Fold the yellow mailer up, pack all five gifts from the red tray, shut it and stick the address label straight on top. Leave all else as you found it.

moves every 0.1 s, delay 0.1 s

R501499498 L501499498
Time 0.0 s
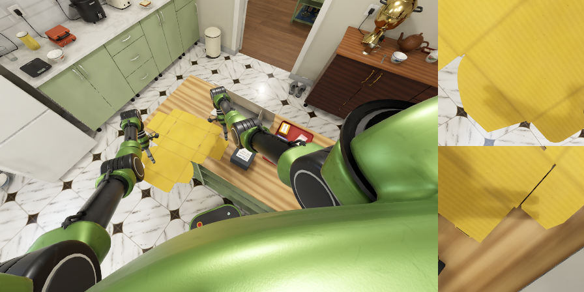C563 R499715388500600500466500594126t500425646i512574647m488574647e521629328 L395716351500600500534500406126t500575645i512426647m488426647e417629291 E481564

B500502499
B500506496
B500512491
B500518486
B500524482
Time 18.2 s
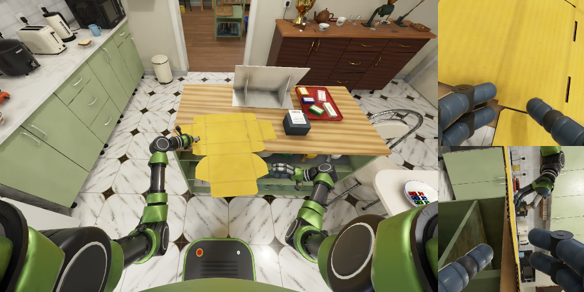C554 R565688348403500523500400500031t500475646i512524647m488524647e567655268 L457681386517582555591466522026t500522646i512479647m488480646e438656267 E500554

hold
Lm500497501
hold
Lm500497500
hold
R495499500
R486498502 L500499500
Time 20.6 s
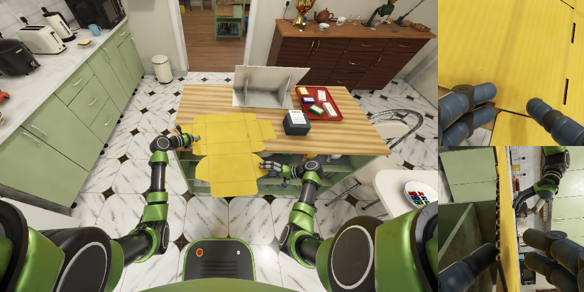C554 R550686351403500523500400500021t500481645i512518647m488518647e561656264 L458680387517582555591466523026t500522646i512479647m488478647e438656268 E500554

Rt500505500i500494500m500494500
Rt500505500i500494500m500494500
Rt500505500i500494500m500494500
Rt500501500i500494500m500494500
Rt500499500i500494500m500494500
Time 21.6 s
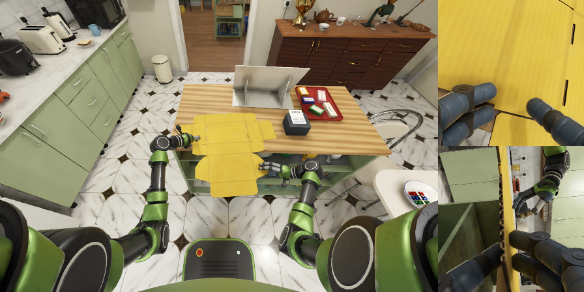C554 R549686350403500523500400500000t500490645i512506646m488506646e560657263 L457680388517582555591466523026t500522646i512479647m488478647e438656268 E500554

R475500490 L485499514501498500500
R473500490 L484500514501498500500
R471499489500501500500 L483499515500498500500m500499500
R469499488500503501500 L483499516500497500500
R467499487500504501500 L482499517500497500500
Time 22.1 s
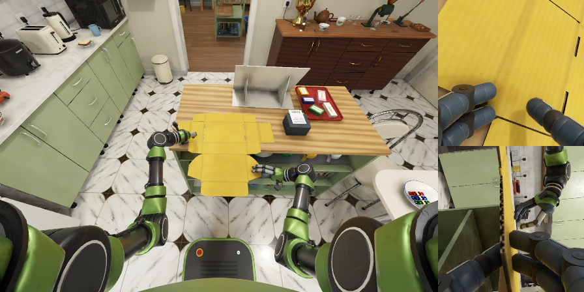C554 R539687347403500523500400500000t500491644i512506646m488505645e555658257 L452680394516582556590465525026t500522646i512479647m488479647e436654274 E500554

R464499487500504500500 L482499518501497500500m500499500
R461499487500505500500 L482500519501497501500
R458499486500505500500 L482500521501497501500
R456500486500506500500 L482500523501496501500
R453500486500506500500 L482499525502495501500
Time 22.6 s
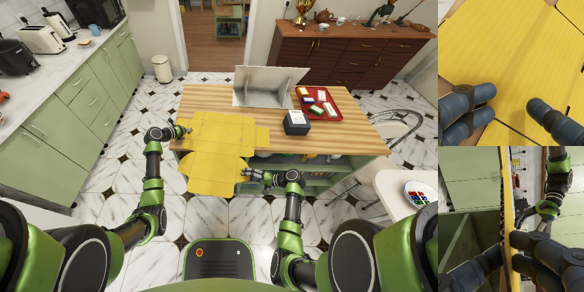C554 R526687343404500529500400500000t500491644i512506646m488505645e549659245 L446680401514581556590465528026t500522646i512479647m488479647e434652280 E500554

R451500486500507500500 L484499527503495501500
R448499486500508500500 L486499528504494501500
R446499486500508501500 L488499529504494501500
R444499487501508501500 L490499529505494502500
R442499489501508501500m500492497 L493499530505494502500
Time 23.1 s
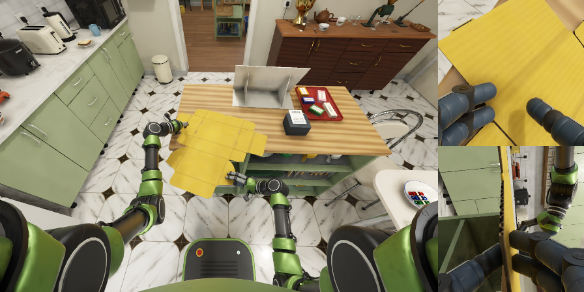C554 R504687337408501539499400500000t500491644i512506646m488505645e549657230 L438680413509579560588465533026t500522646i512479647m488479646e433648288 E500554

R441499490500509500500 L496499531505494502500
R440499492500509500500 L499499531504494502500
R439499494500510500500 L503499531504494502500
R439499497500510500500 L507499530504494502500
R439499499500510500500 L511499529504495502500
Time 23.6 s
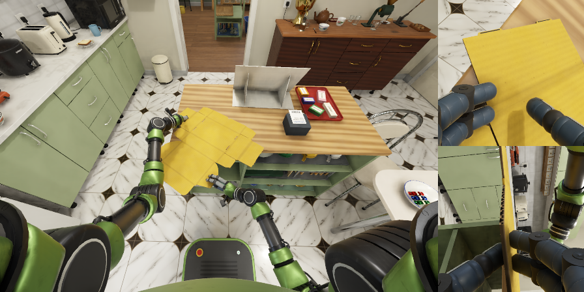C554 R481687335414501551499400500000t500491644i512506646m488505645e558656226 L436680426501576565586466538026t500522646i512479647m488479647e433643297 E500554

R448498500501508501500 L511499523504497502500
R466498500 L508499514
hold
R494499499
hold
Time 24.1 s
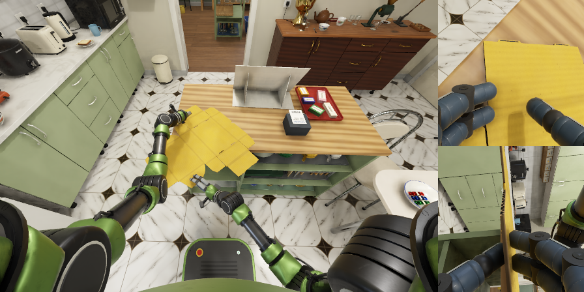C554 R464687335420500560500400499000t500491644i512506646m488505645e560657233 L440680434497573568585466541026t500522646i512479647m488479647e435639303 E500554

hold
hold
R483500502499503500500 L507499507501499500500
R466500506499506500500 L514499515502499501500
R454499509500509500500 L521499519503499501500
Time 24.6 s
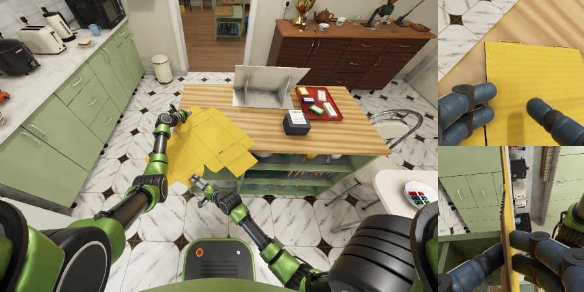C554 R462687335420500561500400500000t500491644i512506646m488506645e560657234 L440680435497573568585466541026t500522646i512479647m488478647e435639304 E500554

R451499512500510500500 L524499519503499501500
R452498513500510500500 L527499517503499501500
R454498515500509500500 L528499515
R458498516500509500500 L530499512
R461499518500509500500i500489494 L530499511
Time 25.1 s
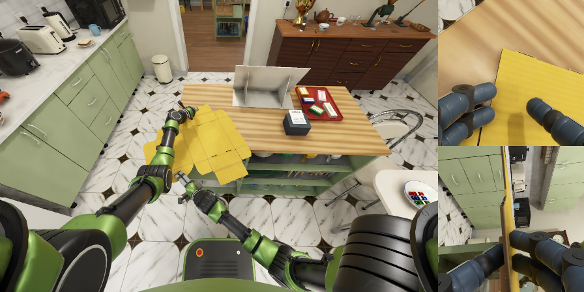C554 R443687340429500571500400500000t500491644i512506646m488506645e550659247 L449680443495570571585465541026t500522646i512479647m488479646e439633311 E500554

R465499519500508500500 L530499508501500500500
R468499520500508500500 L530499507
R472499520500508500500 L529499504
R474499520500507500500 L528499503
R477499519499507500500 L527499501
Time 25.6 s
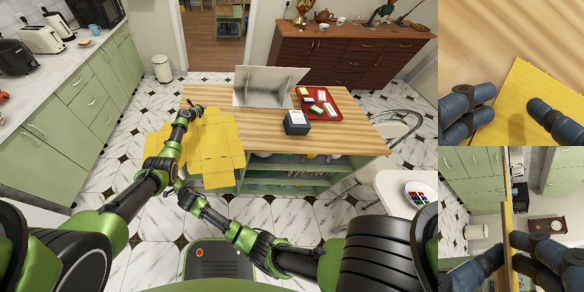C554 R428687349440499580500400499000t500491644i512506646m488505645e535657256 L462680447494570572585465540026t500522646i512479647m488479647e444628315 E500554

R480499519499506500500 L526499500
R482499518499506500500 L525499499
R484499517500505500500 L522499498
R486499516500505500500 L521499497
R488499516500504500500 L519499496
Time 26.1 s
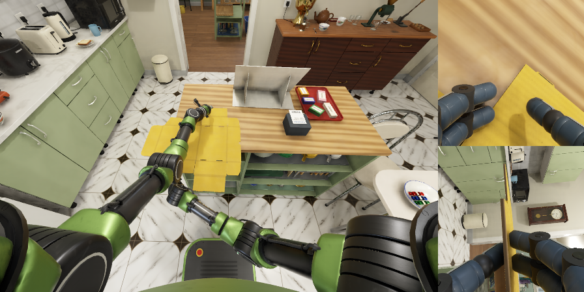C554 R421687357447500585500400500000t500491644i512506646m488506645e523653264 L472680448494570572585465540026t500522646i512479647m488479647e449625317 E500554

R490499515500504500500 L518499496
R491499514500503500500 L517499496
R492499513500503500500 L515498496
R493499512500503500500 L514498496
R494499511500503500500 L513499496m500499501
